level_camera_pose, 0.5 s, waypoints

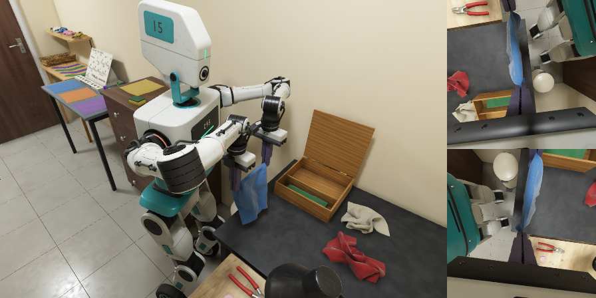R 39 643 671, 0 100 0, 74 0 -67, 2. L 171 642 813, 0 100 -1, -74 1 67, 2. Base. Camera 883, 0 58 82, 100 0 0
R510661418500600500574500433002 L543661453500600499426501567002 B500500500

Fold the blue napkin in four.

R518677411499600500574501433000 L551677446500600500426500567000
